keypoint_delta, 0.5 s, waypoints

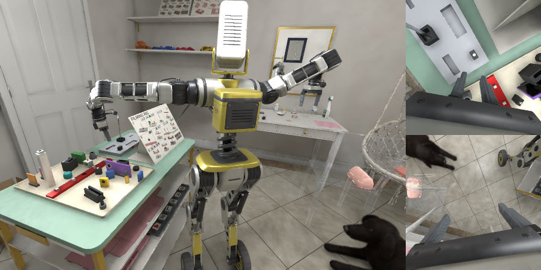R 698 221 1168, 0 100 0, -96 0 -28, 110. L -542 444 996, 18 98 10, 50 0 -87, 31. Base. Camera 560, 2 37 93, 100 -4 0

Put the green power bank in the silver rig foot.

R500500500 L470489451490501560440501487 B500500500
